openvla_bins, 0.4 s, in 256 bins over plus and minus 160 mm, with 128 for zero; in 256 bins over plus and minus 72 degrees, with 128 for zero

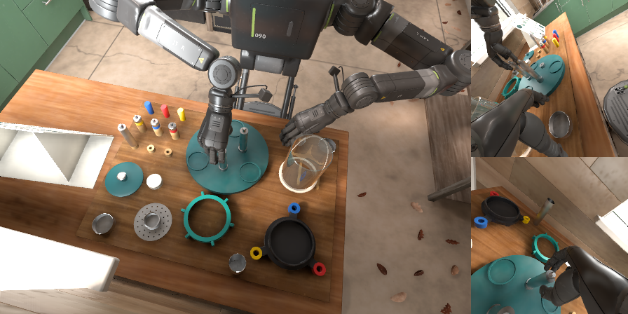R -38 -14 708, -2 44 90, -25 87 -43, 28, tips 15 25 125, 24 68 126, 6 68 125, -10 40 65, -22 40 56. L 209 -77 816, -1 45 89, 98 -16 10, 96, tips 15 12 123, 21 -106 124, 4 -106 125, -13 -107 122, -28 -104 102. Base. Camera 755, 1 -45 -89

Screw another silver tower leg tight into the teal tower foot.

128 128 128 129 99 71 75 128 128 128 128 128 128 128 128 128 128 128 128 129 128 129 128 128 128 128 128 128 255 128 128 128 128 128 128 128 128 128 128 128 128 128 128 128 128 128 128
